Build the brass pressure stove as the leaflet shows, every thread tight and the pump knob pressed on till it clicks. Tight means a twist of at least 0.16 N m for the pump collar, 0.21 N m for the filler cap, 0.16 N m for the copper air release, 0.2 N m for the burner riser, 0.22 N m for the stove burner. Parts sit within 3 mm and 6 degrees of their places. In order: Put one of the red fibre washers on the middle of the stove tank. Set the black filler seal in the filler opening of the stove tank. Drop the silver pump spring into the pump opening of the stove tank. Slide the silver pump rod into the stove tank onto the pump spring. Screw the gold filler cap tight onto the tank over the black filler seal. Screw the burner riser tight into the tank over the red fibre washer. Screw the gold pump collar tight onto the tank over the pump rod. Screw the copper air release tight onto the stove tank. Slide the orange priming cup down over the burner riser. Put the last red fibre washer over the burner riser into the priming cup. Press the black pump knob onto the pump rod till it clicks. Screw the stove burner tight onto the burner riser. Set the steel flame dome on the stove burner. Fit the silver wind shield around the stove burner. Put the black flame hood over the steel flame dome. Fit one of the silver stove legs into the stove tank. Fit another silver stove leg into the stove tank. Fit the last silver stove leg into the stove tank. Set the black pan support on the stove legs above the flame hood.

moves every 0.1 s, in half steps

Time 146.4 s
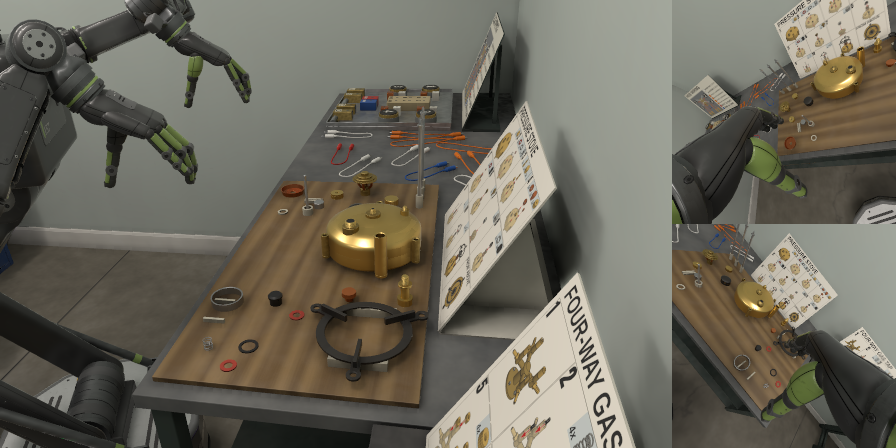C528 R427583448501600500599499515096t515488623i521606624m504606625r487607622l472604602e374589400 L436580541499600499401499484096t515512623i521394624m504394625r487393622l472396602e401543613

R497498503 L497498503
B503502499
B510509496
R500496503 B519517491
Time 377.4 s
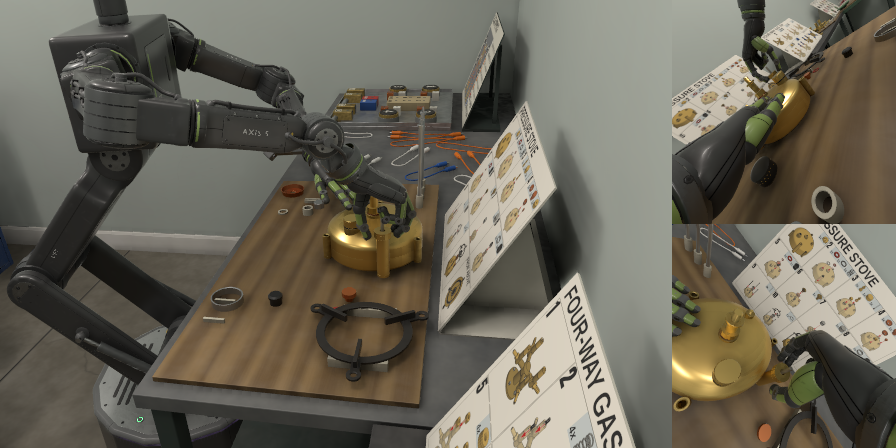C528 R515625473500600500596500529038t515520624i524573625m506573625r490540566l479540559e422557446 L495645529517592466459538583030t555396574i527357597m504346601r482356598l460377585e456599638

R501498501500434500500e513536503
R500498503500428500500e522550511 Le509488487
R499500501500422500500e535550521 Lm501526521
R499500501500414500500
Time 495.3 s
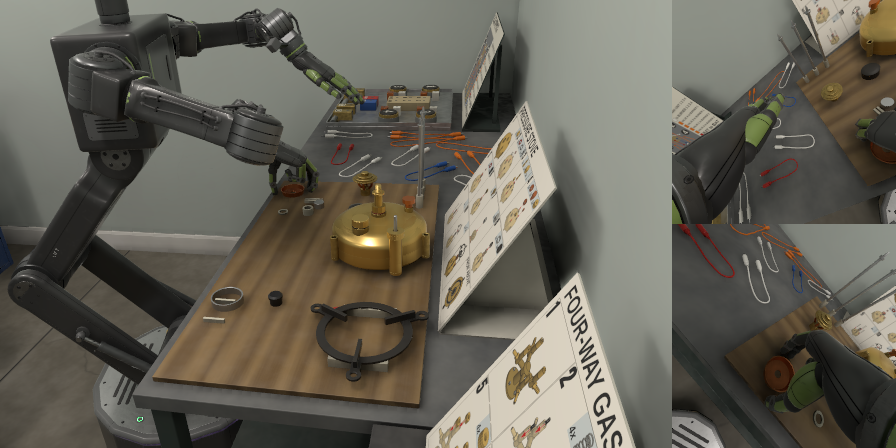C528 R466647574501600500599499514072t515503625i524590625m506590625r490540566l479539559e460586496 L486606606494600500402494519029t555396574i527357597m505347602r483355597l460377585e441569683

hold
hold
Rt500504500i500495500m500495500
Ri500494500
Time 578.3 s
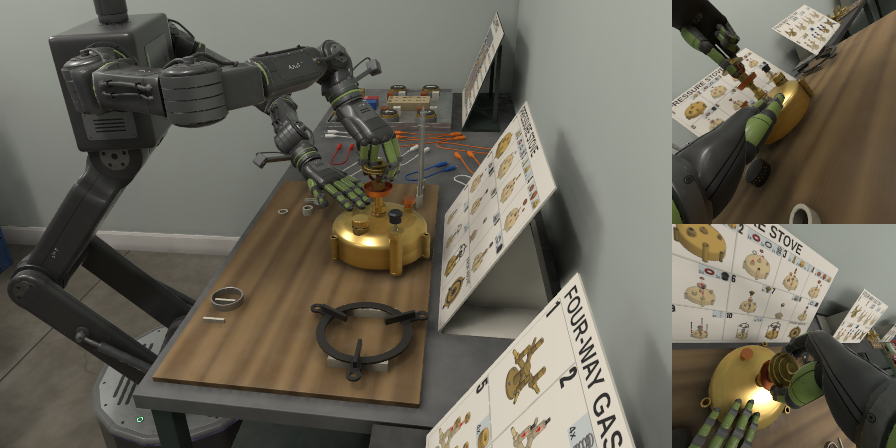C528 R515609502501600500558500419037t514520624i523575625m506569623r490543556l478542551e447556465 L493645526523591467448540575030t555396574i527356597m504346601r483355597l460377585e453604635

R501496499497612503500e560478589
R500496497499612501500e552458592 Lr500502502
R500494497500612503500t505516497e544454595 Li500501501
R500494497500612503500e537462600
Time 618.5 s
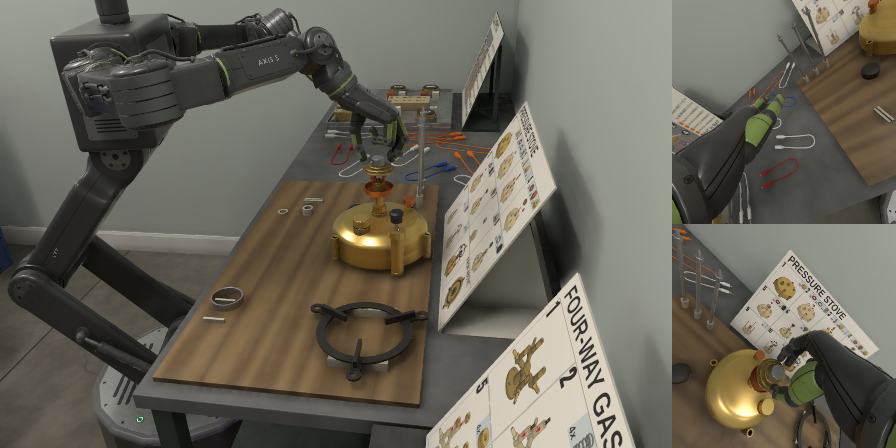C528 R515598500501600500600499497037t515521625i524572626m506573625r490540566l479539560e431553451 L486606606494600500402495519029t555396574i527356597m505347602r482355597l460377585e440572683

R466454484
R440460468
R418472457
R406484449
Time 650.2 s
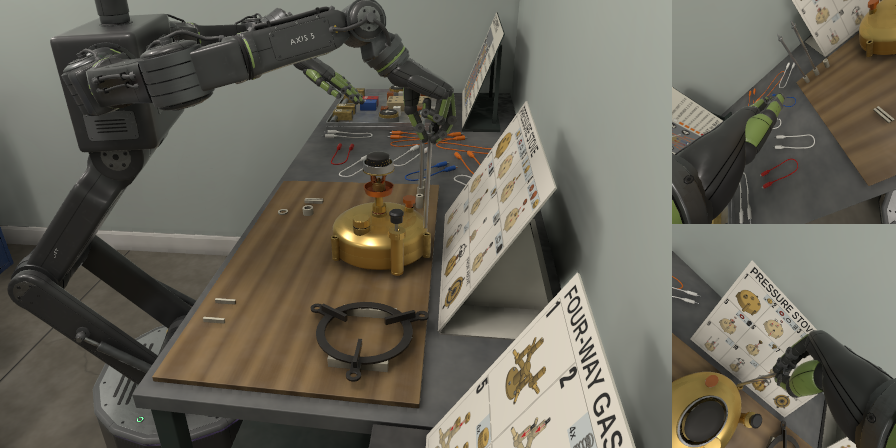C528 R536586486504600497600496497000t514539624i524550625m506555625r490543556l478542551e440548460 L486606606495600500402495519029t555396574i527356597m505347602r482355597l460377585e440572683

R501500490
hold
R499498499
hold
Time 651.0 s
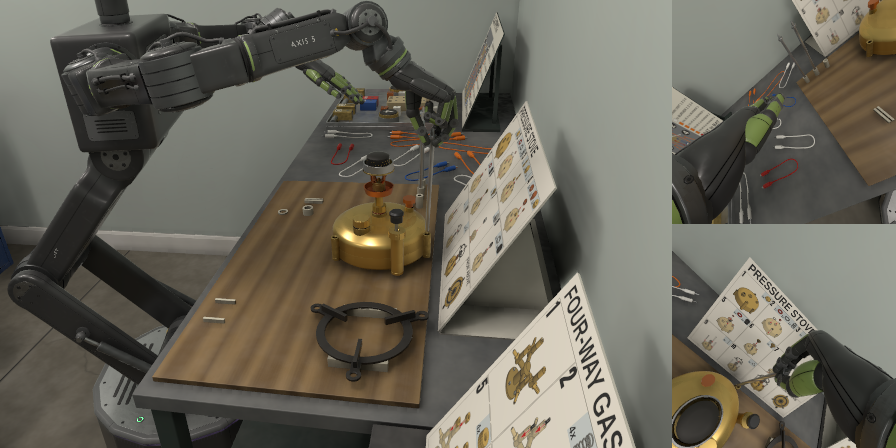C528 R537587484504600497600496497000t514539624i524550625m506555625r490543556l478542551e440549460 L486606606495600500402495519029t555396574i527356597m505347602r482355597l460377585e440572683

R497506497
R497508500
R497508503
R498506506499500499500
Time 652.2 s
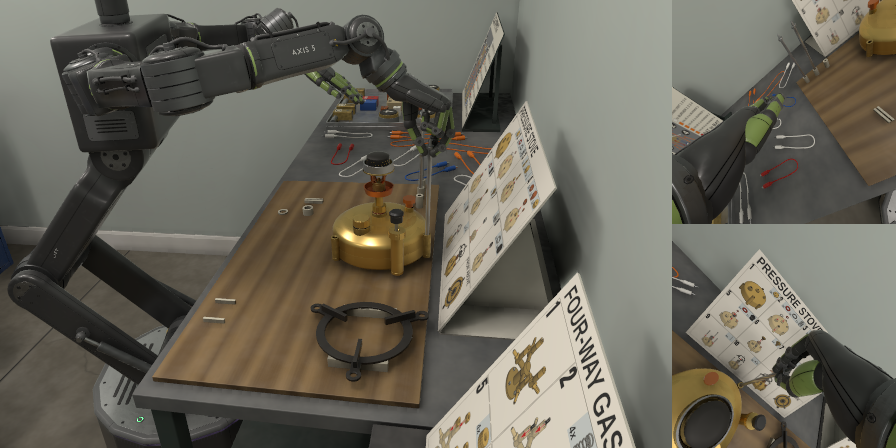C528 R537593487506599491600494498000t514539624i524550625m506555625r490543556l478542551e441550459 L486606606495600500402495519029t555396574i527356597m505347602r482355597l460377585e440572683

R496506507496500499500e506494505
R496506504
R497508503
R497508500
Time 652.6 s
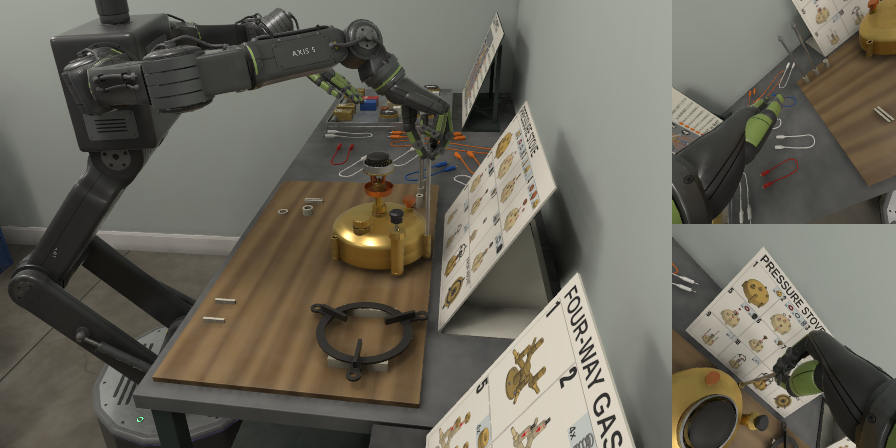C528 R536595488506599489600493498000t514540624i524551626m506555625r490543556l478542551e441550460 L486606606495600500402495519029t555396574i527356597m505347602r482355597l460377585e440572683

R497508500
R497508500
R497508500
R497508500
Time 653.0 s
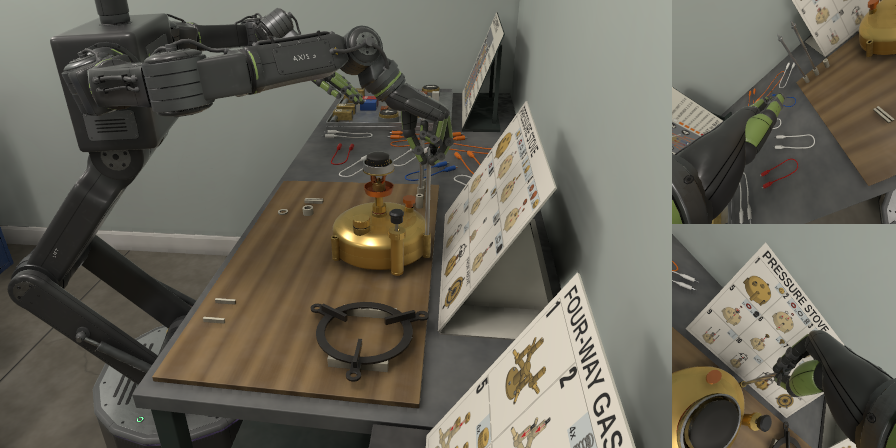C528 R536598488506599489600493498000t514540624i524551626m506555625r490543556l478542551e441551459 L486606606494600500402495519029t555396574i527356597m505347602r482355597l460377585e440572683

R497508500
R499508501
R499506501
hold
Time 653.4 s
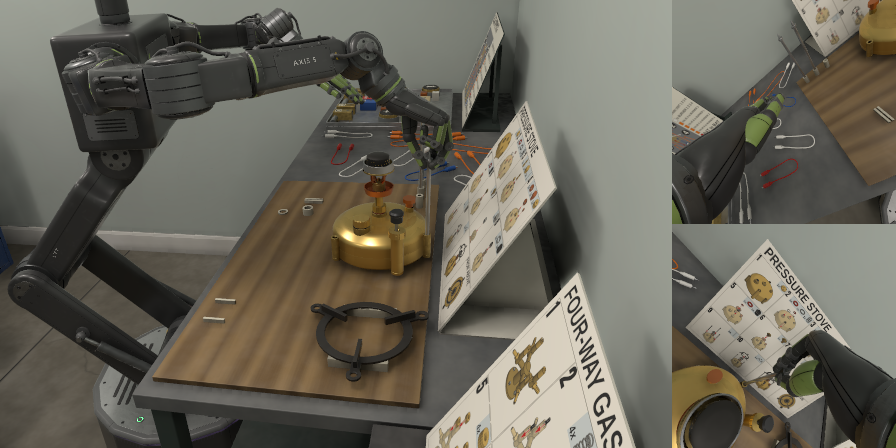C528 R536599488506599489600493498000t514540624i524551626m506554625r490543556l478542551e441552459 L486606606495600500402495519029t555396574i527356597m505347602r482355597l460377585e440572683

R499496501
R497496500
hold
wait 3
R499498501t500505498m500496498
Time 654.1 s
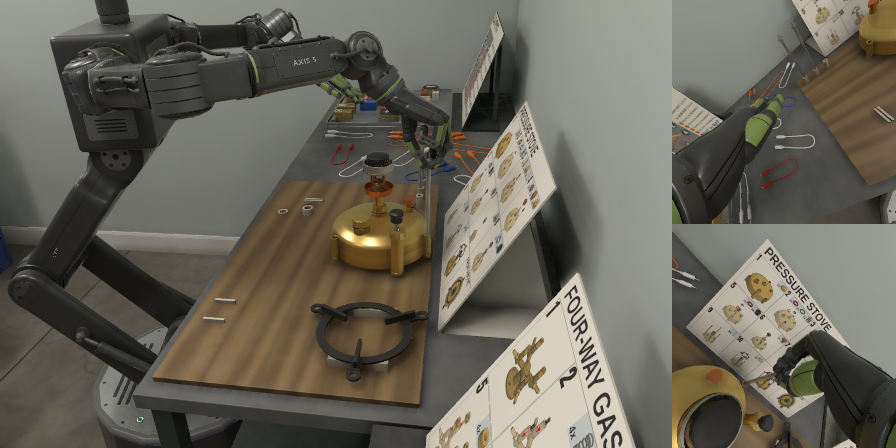C528 R536599488506599489600493498000t514539624i524551626m506554625r490543556l478542551e441552459 L486606606495600500402495519029t555396574i527356597m505347602r482355597l460377585e440572683

Rt500502499i500499499m500498499
R497498500t500499500i500501500m500501500
Rt500497500i500504500m500503500
Rt500495500i500505500m500505500
Rt500485500i501519500m500516500r500500503l500499501
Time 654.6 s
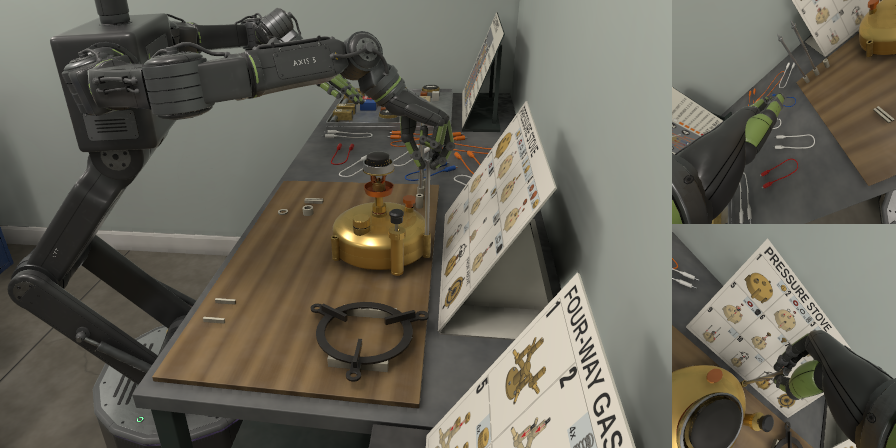C528 R536599488506599489600493498007t514535624i524555625m506559625r490543556l478542551e441552459 L486606606495600500402495519029t555396574i527356597m505347602r482355597l460377585e440572683

Rt500484500i500520500m500517500r500499504l501498505
Rm500511500r500498507l500498504
Ri499506500l501499506
Rt501498500i500501500r500500503
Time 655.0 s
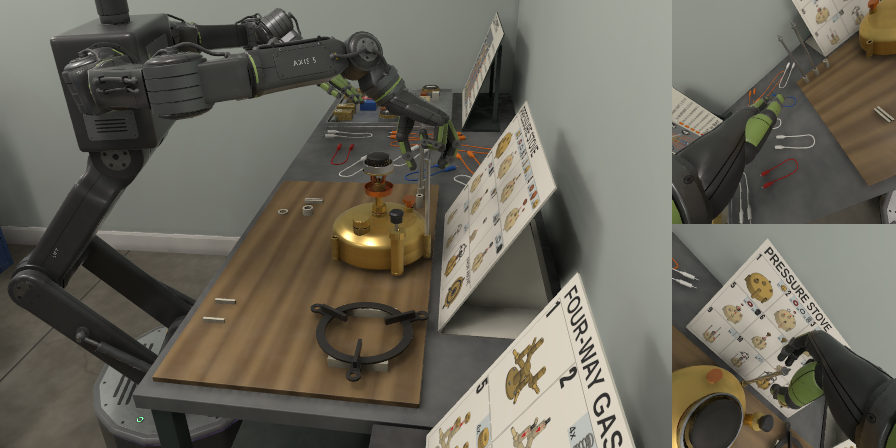C528 R536599488506599489600493498037t514521624i523574625m506573625r490541563l479540557e441552459 L486606606495600500402495519029t555396574i527356597m505347602r482355597l460377585e440572683

Rr500500502l501499503
Rr500500502
Rl500500501
Rr500499501
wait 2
R499482501
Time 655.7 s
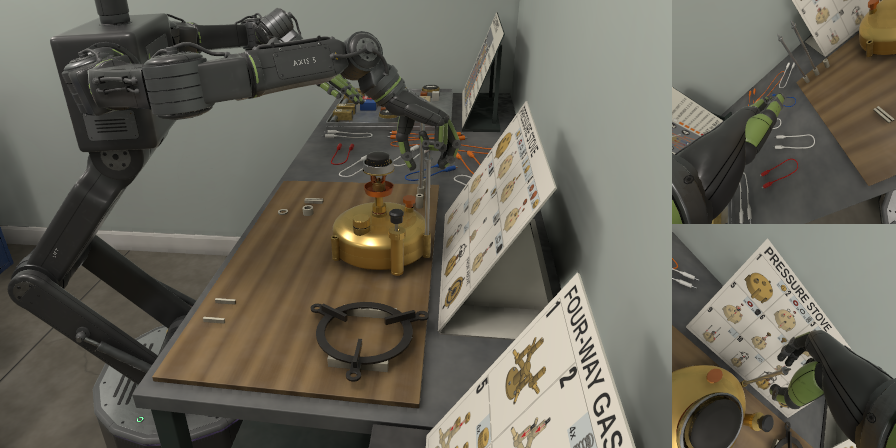C528 R536599488506599489600493498038t515520624i524573625m506573625r490540566l479539559e441552459 L486606606495600500402495519029t555396574i527356597m505347602r482355597l460377585e440572683

R497464503
R498448511
R500440527
R505448558501496501500
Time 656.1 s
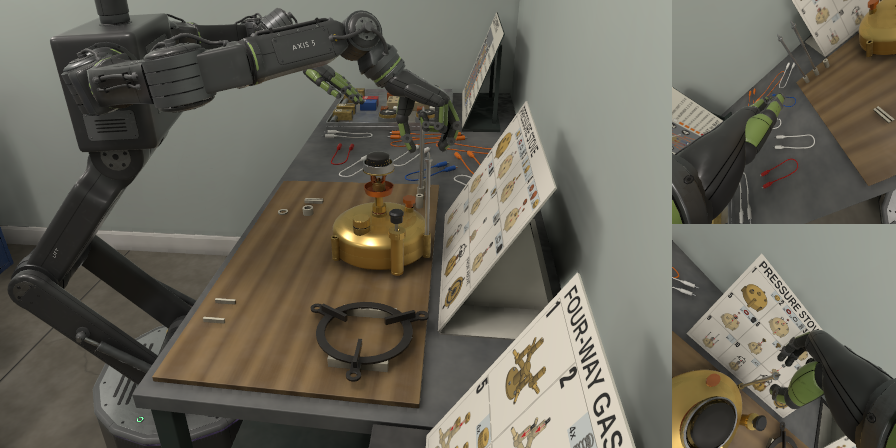C528 R536592489506599489600493498038t515520624i524573625m506573625r490540566l479539559e441549461 L486606606495600500402495519029t555396574i527356597m505347602r482355597l460377585e440572683

R508466587503494503500
R512478601503494503500e540482552
R512484604503494503500e539480556
R509488604504494501500e537484557
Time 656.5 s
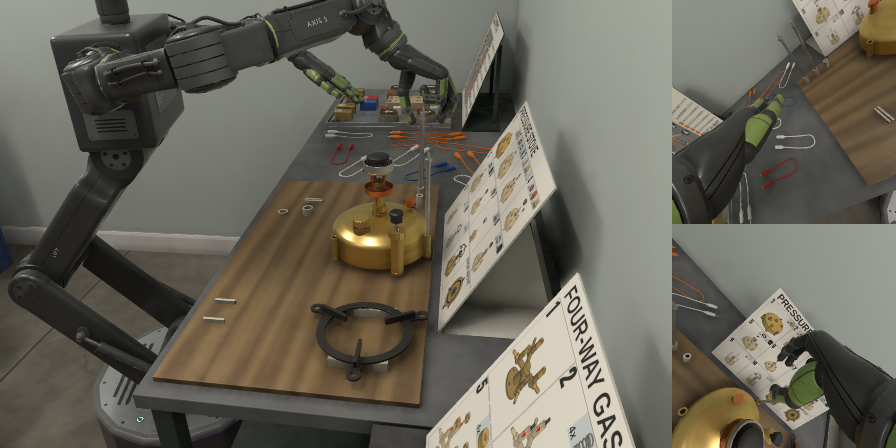C528 R539585510505600492600495502038t515520624i524573625m506573625r490540566l479539559e449545471 L486606607494600500402495519029t555396574i527356597m505347602r482355597l460377585e440572683

R507490603504494501500
R507492603504494501500
R509494601506494502500
R509498601504494504500
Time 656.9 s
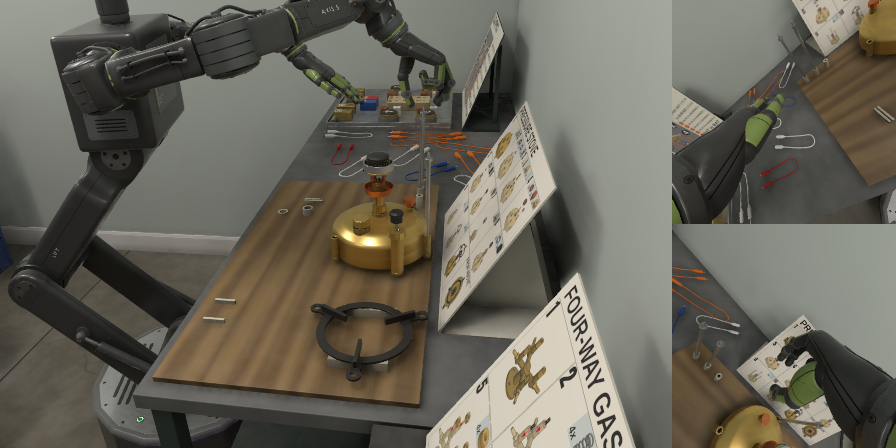C528 R541583533503600495600497507038t515520624i524573625m506573625r490540566l479539559e456543484 L486606607495600500402495519029t555396574i527356597m505347602r482355597l460377585e440572683

R510500603503494503500e529498579
R510502603504492501500e525498581
R509502601504492501500
R507506592504494501500
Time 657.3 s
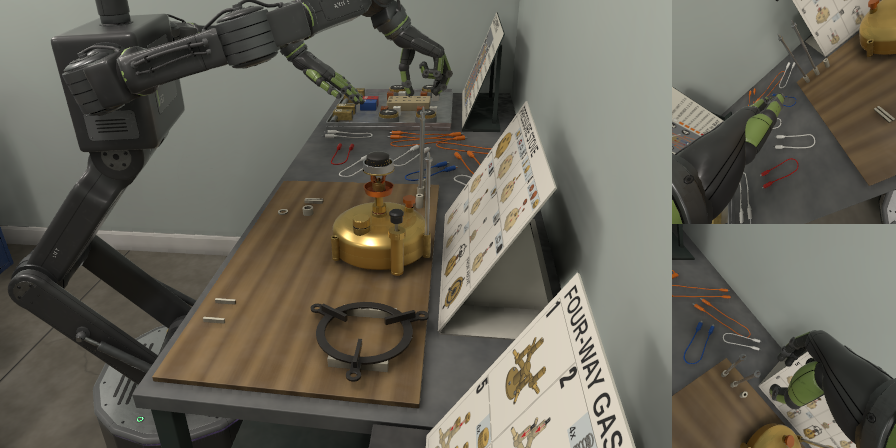C528 R543584555501600498599499512038t515520624i524573625m506573625r490540566l479539559e462543502 L486606607495600500402495519029t555396574i527356597m505347602r482355597l460377585e440572683

R506510578503496500500
R503514551503498500500
R502518528
R500518508
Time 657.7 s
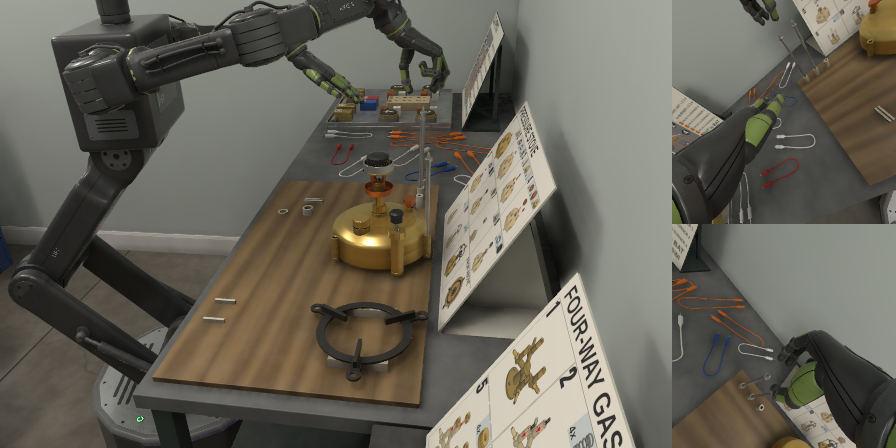C528 R545588568500600500599500514038t515520624i524573625m506573625r490540566l479539559e464546512 L486606607495600500402495519029t555396574i527356597m505347602r482355597l460377585e440572683

R497516500
R497508497
hold
hold
hold
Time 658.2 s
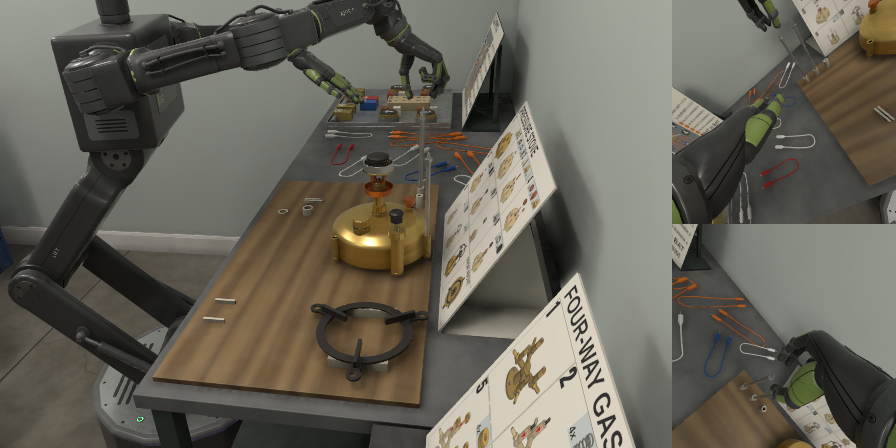C528 R545590568501600500599500514038t515520624i524573625m506573625r490540566l479539559e464547512 L486606607495600500402495519029t555396574i527356597m505347602r482355597l460377585e440572683

hold
R498496496
R498496493
hold
R497498497
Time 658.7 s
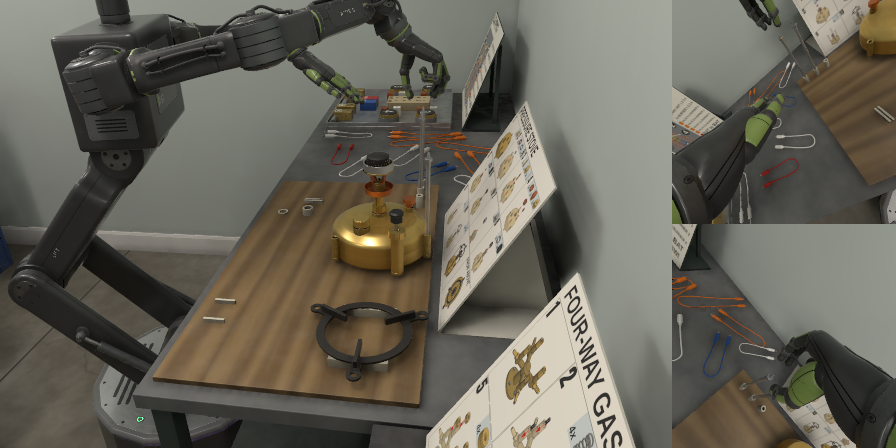C528 R545590568501600500599500514038t515520624i524573625m506573625r490540566l479539559e464547512 L486606607495600500402495519029t555396574i527356597m505347602r482355597l460377585e440572683

R496498499500498500500
hold
R497506497t500504500i500495500m500496500
R498518496
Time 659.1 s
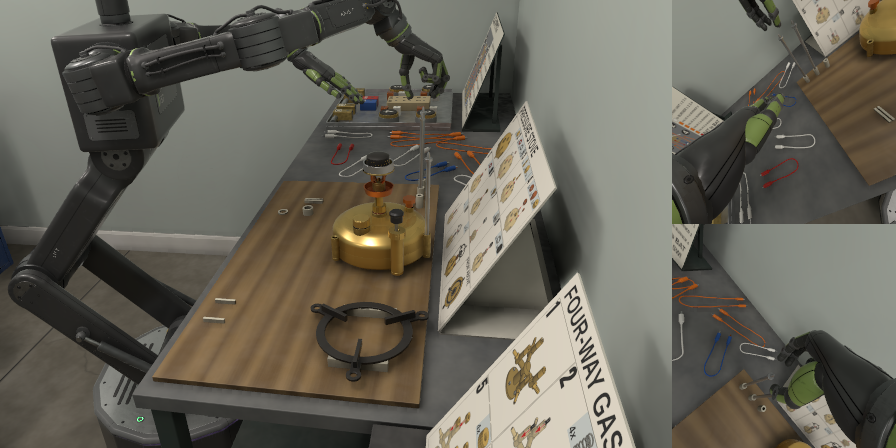C528 R545590568500600500599500515036t515521624i524572625m506572625r490540566l479539559e464548512 L486606607495600500402495519029t555396574i527356597m505347602r482355597l460377585e440572683

R498530496m500496500
R498534496t500502500m500499500e501514496
R498532496t501509499i499495499m500496499r500500498l500500498e501510499
R497526497t500502500i500498500m500499500r499500500l501500500
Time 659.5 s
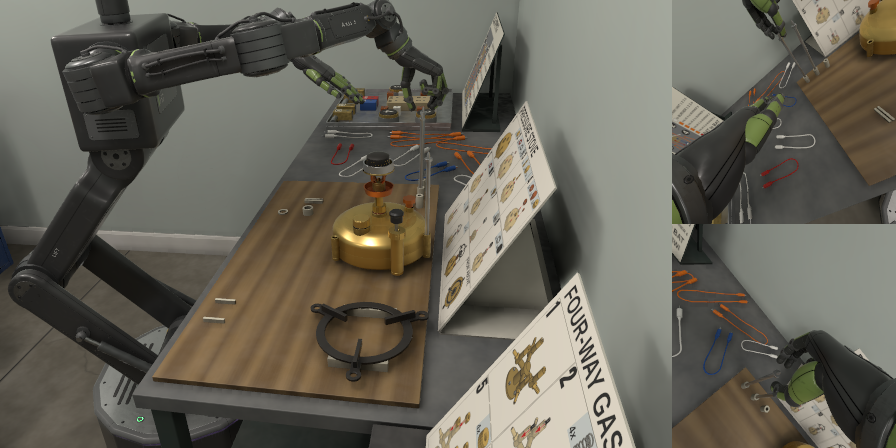C528 R545597567501600500599500515027t516526624i524567625m506568625r490540565l479539559e465550511 L486606607495600500402495519029t555396574i527356597m505347602r482355597l460377585e440572683

R496522496t500508498i500495499m500495499r500500498l500500499
R497516497t499496501i500503501m500502501r500500501l500500501
R497510497
hold
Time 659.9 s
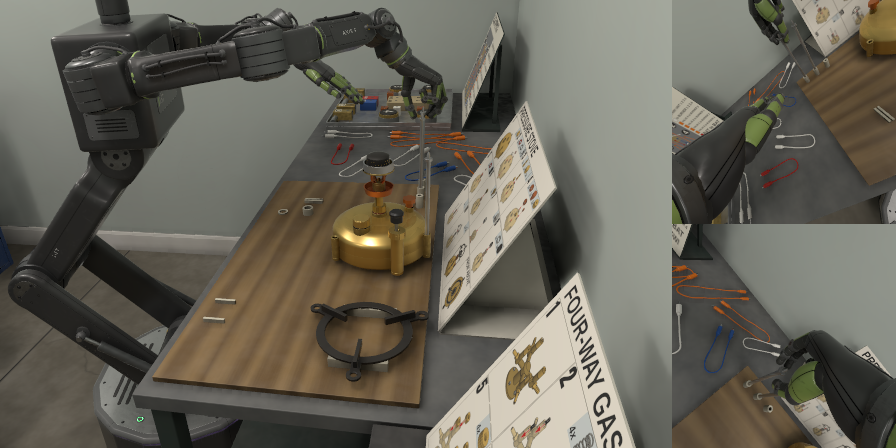C528 R545602567500600500599500515026t515527624i523567626m506568625r490540565l479539559e465552510 L486606607495600500402495519029t555396574i527356597m505347602r482355597l460377585e440572683

Ri500501500
R499498499
hold
hold
Rt500506500i500494500m500495500
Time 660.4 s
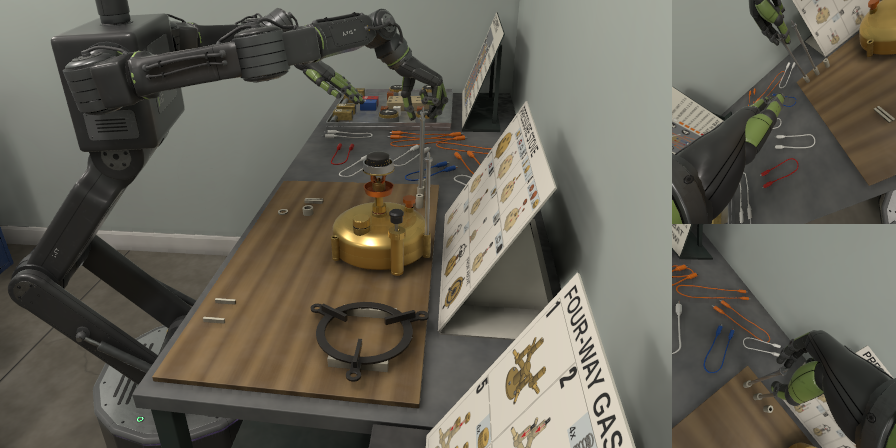C528 R545602567500600500599500515028t515525624i523568626m506569625r490540566l479539559e465552510 L486606607495600500402495519029t555396574i527356597m505347602r482355597l460377585e440572683

hold
R497496497i500494500m500495500
Rt500505500i500494500m500495500
Rt500504500i500494500m500495500
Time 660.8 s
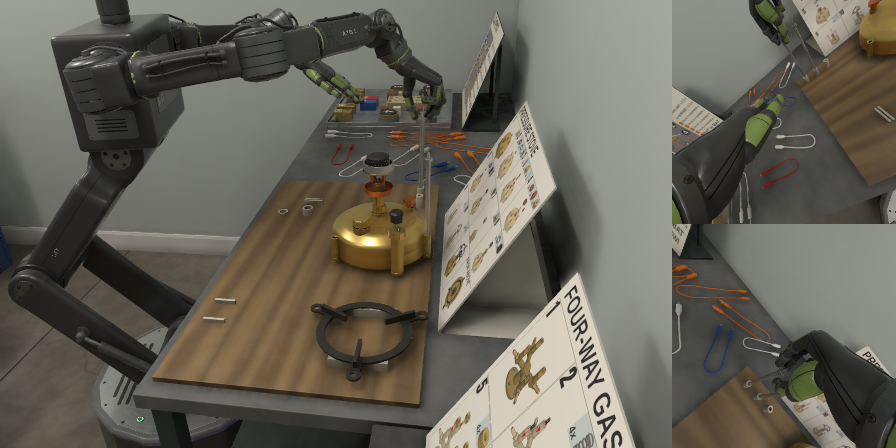C528 R545602567500600500599500515015t515532624i523561626m506562626r490540566l479539559e465552510 L486606607495600500402495519029t555396574i527356597m505347602r482355597l460377585e440572683

R497498497t500505500i500494500m500495500
Rt500505500i500494500m500495500
Rt500505500i500493500m500495500
Rt500503500m500494500
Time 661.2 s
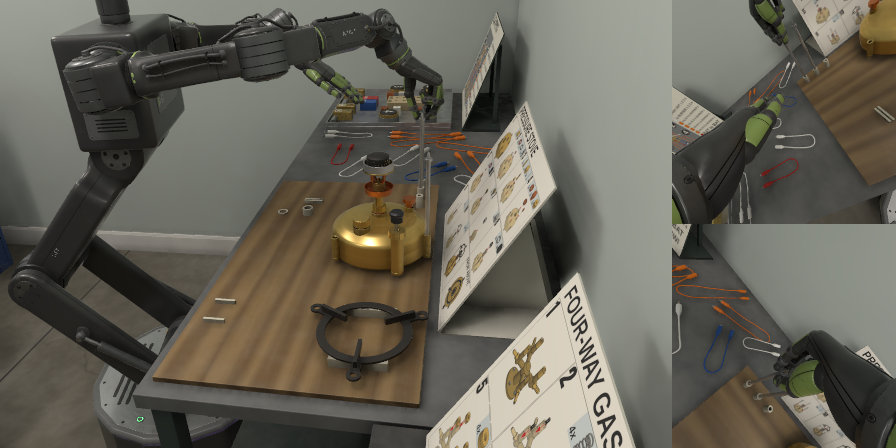C528 R545602567500600500599500515005t515536625i524555626m506557626r490540566l479539559e465552510 L486606607495600500402495519029t555396574i527356597m505347602r482355597l460377585e440572683

Ri500497499m500496499
Rt501507498i499496498m500498498
Rt501512496i499495498m500497497r500500497l500500497
Rl501500497
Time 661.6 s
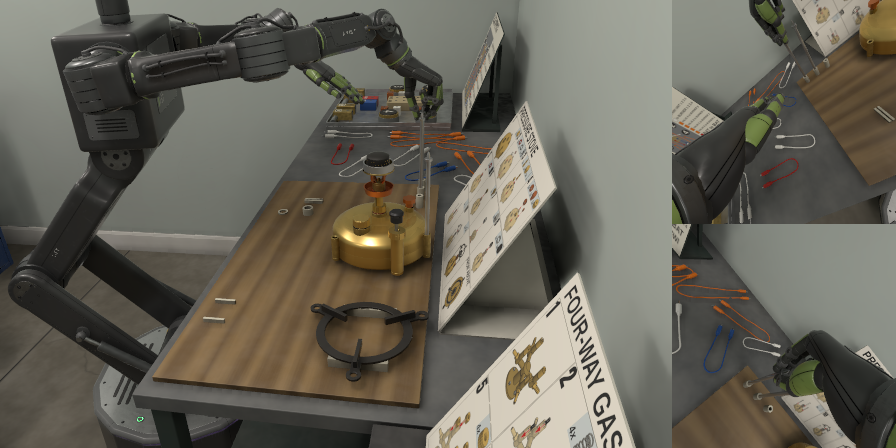C528 R545602567500600500599500515001t515537625i524552626m506555626r490540566l479539559e465552510 L486606607495600500402495519029t555396574i527356597m505347602r482355597l460377585e440572683

Rm500495498r500500497
Rr500500497l501501498
Rl501501498
Rt500506498i499497499m500496498r500500497l500500498
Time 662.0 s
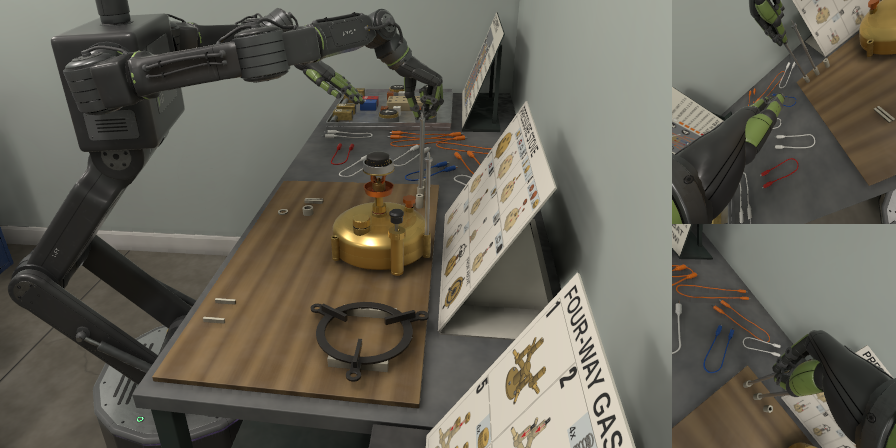C528 R545602567500600500599500515000t515539624i524551626m506555625r490540561l479540555e465552510 L486606607495600500402495519029t555396574i527356597m505347602r482355597l460377585e440572683

Rr500501498l500500498
hold
R497488497l500501499
R497476497r499501499
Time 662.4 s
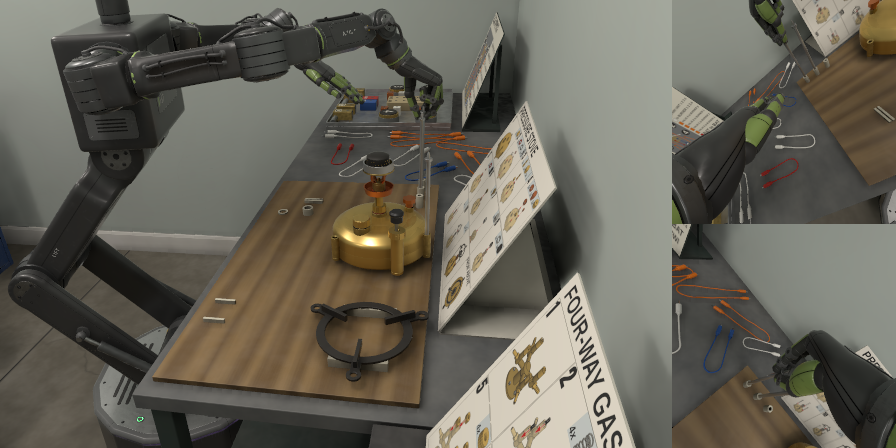C528 R545601567500600500599500515000t515538624i524551626m506555625r490541559l479540553e465552510 L486606607495600500402495519029t555396574i527356597m505347602r482355597l460377585e440572683

R497464497
R497460500
R493454499t501507498
R484446497t501508497i498496498r500501499
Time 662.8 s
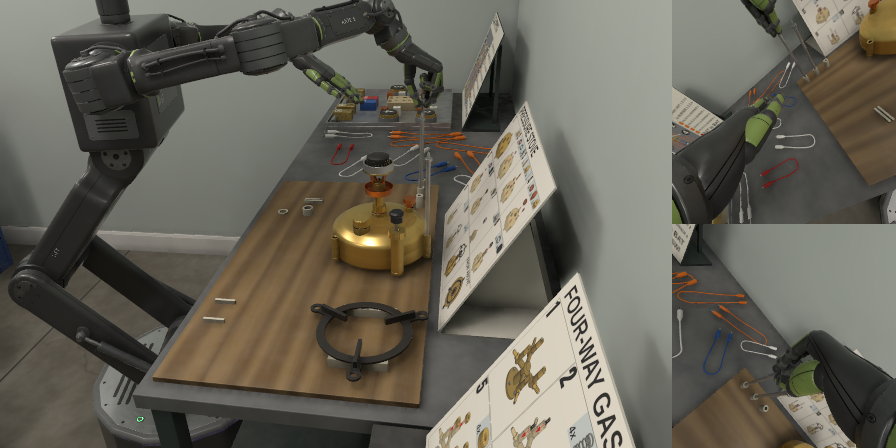C528 R544593567501600500599500515000t515539624i524551626m506555625r490541558l478541553e464549511 L486606607495600500402495519029t555396574i527356597m505347602r482355597l460377585e440572683

R461442490t501509497m499495498l500501499
R431448481499500499500r500501498e481458440
R409456470r500501498l500501499e474458421
R401466460499500499500m500495498l500500499e468468415
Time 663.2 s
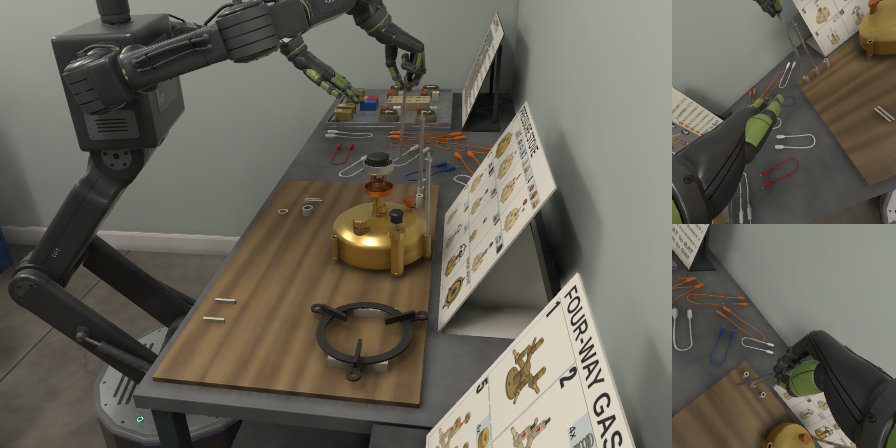C528 R532583564502600499599498515000t515540624i523550625m506555625r490543557l478542552e461540499 L486606607494600500402495519029t555396574i527356597m505347602r482355597l460377585e440572683

R406476446e464480411
R421486427499500499500e458488409
R442492408
R469498397499500499500
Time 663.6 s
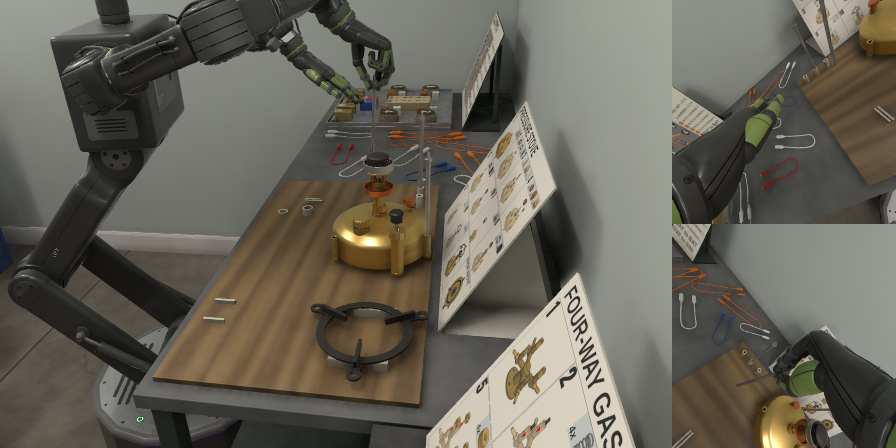C528 R517579552504600498599496515000t515540624i523550625m506555625r490543556l478542551e452537479 L486606607495600500402495519029t555396574i527356597m505347602r482355597l460377585e440572683

R487504395
R499508402
R501512426e469514456
R502516453
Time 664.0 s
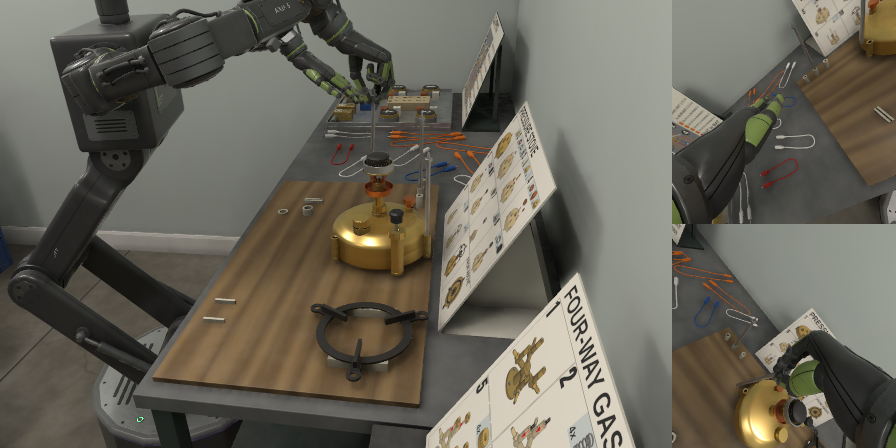C528 R515581529504600498599496515000t515540624i523550625m506555625r490543556l478542551e443542465 L486606606495600500402495519029t555396574i527356597m505347602r482355597l460377585e440572683

R500518476499500499500
R500518492
R499512499
R499504501t499507498i500498500
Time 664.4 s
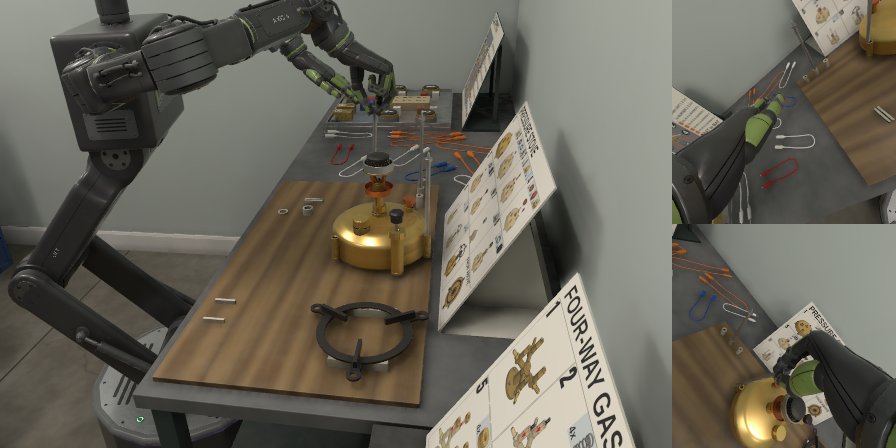C528 R515585526505600497599496515000t516540624i523550625m506555625r490543556l478542551e442544463 L486606607494600500402495519029t555396574i527356597m505347602r482355597l460377585e440572683

hold
hold
hold
hold
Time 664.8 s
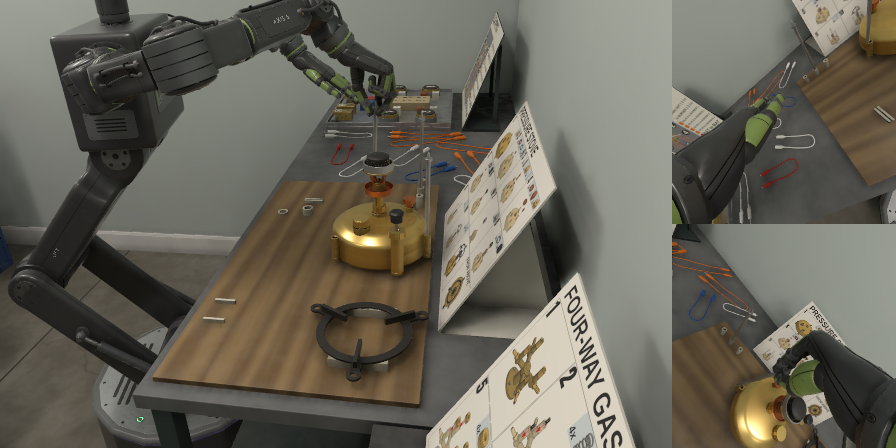C528 R515585526505600497599496515000t515540624i524551626m506555625r490543556l478542551e442544463 L486606606495600500402495519029t555396574i527356597m505347602r482355597l460377585e440572683

hold
hold
R497498503
hold
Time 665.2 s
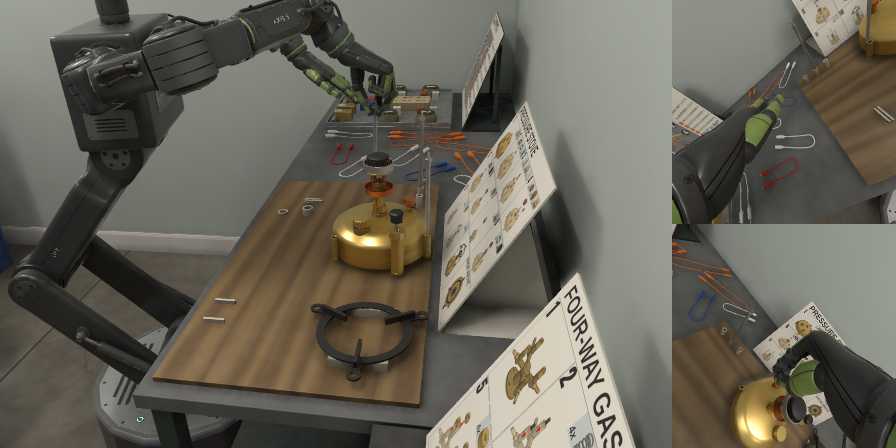C528 R515585526505600497599496515000t515540624i524551626m506555625r490543556l478542551e442544463 L486606606495600500402495519029t555396574i527356597m505347602r482355597l460377585e440572683

R499498501
hold
hold
R500498494
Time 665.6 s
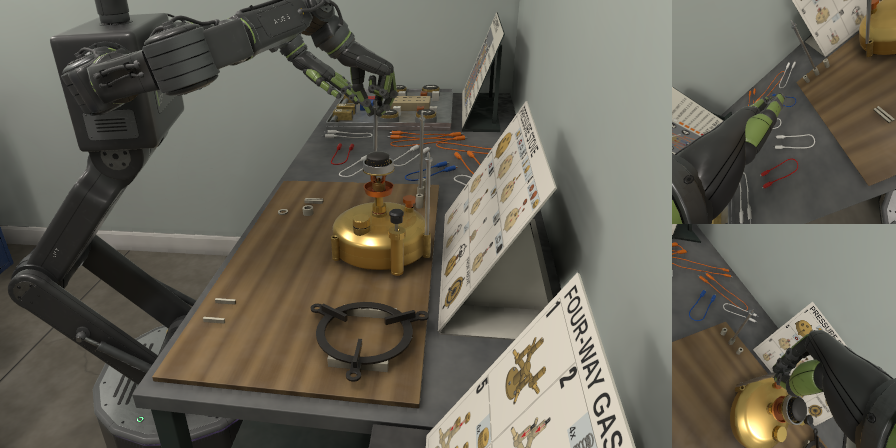C528 R515586526505600497599496515000t515540624i524551626m506555625r490543556l478542551e442544463 L486606606495600500402495519029t555396574i527356597m505347602r482355597l460377585e440572683

R501500490
R502500489
R502500489
R503500487
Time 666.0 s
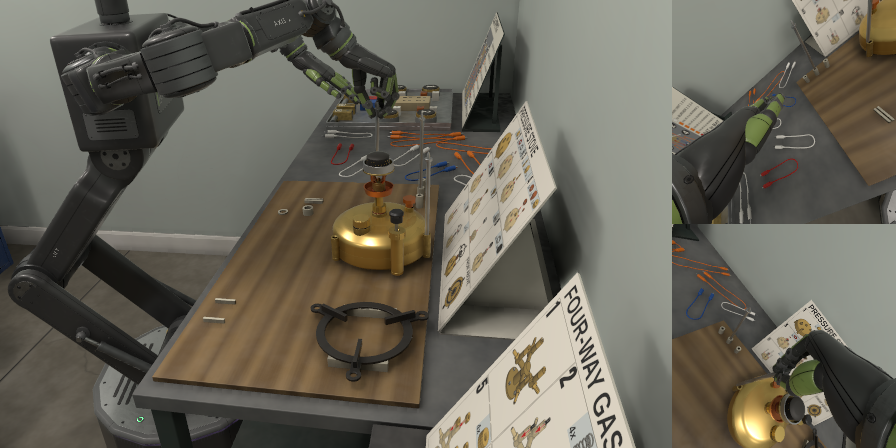C528 R516586524505600498599496515000t515540624i524551626m506555625r490543556l478542551e441544462 L486606606495600500402495519029t555396574i527356597m505347602r482355597l460377585e440572683

R501500487
R500500492
hold
Ri499497499m500494497
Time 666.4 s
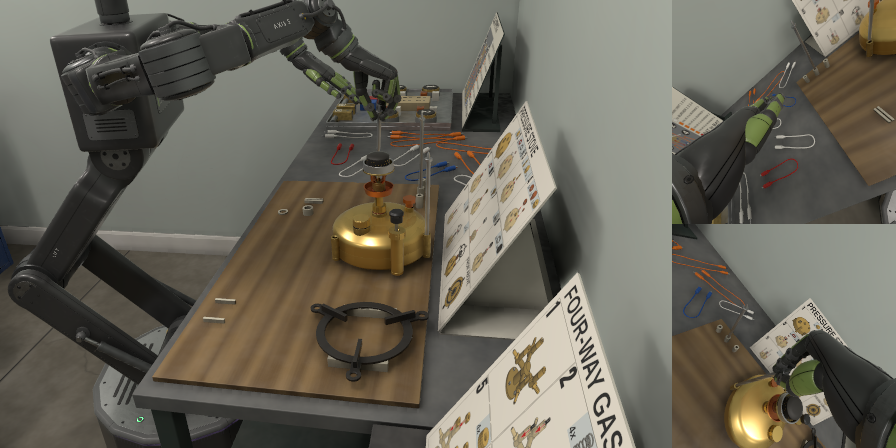C528 R517587522505600498599496515000t515540624i524551626m506555625r490543556l478542551e441545461 L486606606495600500402495519029t555396574i527356597m505347602r482355597l460377585e440572683

hold
hold
R497498500
R497502497
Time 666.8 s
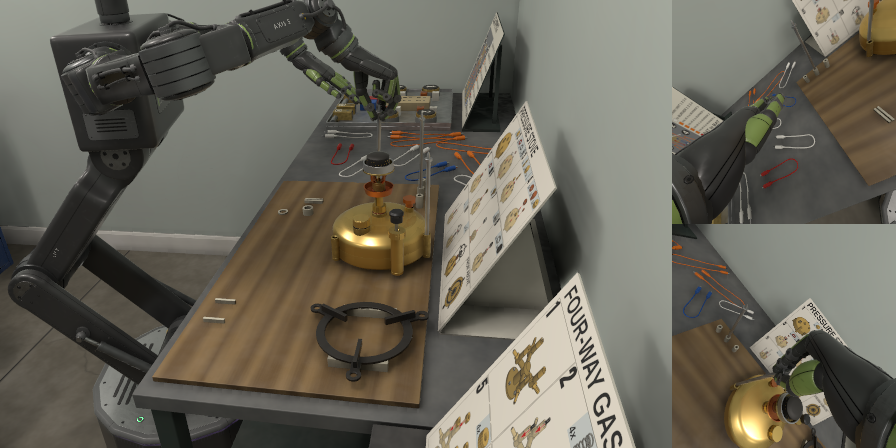C528 R517587522505600497599496515000t515540624i524550626m506555625r490543556l478542551e441545461 L486606606495600500402495519029t555396574i527356597m505347602r482355597l460377585e440572683

R497506497
R499508499
R499508501
R497508503
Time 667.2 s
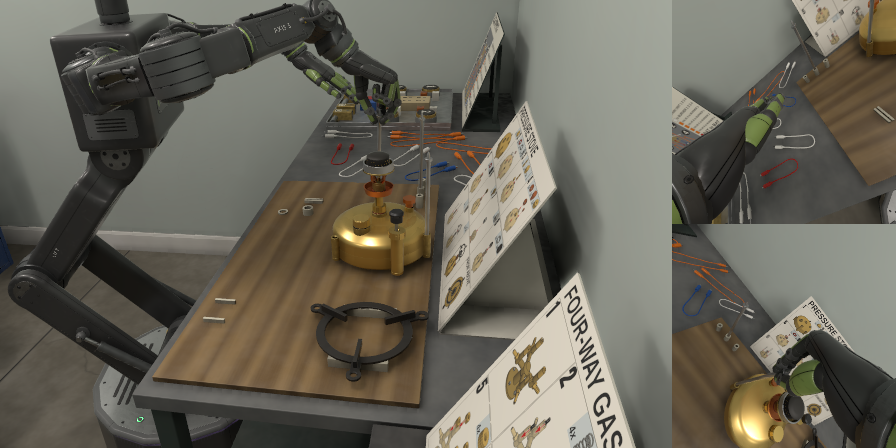C528 R517589522505600497599496515000t515540624i524550626m506555625r490543556l478542551e441546461 L486606606495600500402495519029t555396574i527356597m505347602r482355597l460377585e440572683

R496508504499500499500
R496506507496500499500
R496504510494500498500
R496502510494500498500
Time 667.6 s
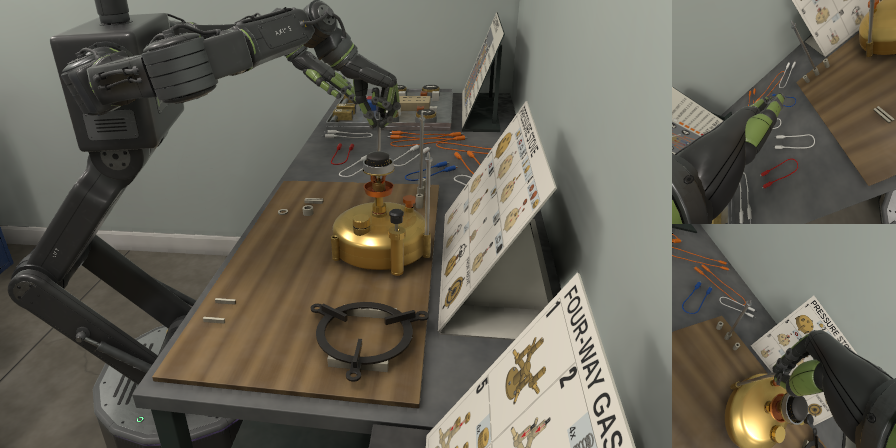C528 R517591523506600495599495515000t515540624i524550626m506555625r490543556l478542551e442546462 L486606606495600500402495519029t555396574i527356597m505347602r482355597l460377585e440572683

R495502509494500498500
R495504509496500499500
R496504510496500499500
R496504510496500499500
